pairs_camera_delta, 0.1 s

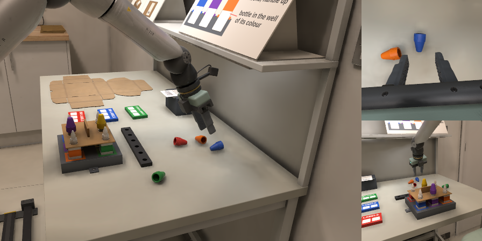R 77 21 947, 39 84 38, 44 19 -88, 44. Base. Camera 465, 5 -92 -39

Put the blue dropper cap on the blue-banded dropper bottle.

position x=+28 y=+12 z=+13 rotation rx=+9.4 ry=+5.5 rz=+3.2 | base forward=+0 left=+0 turn_left=+0.0
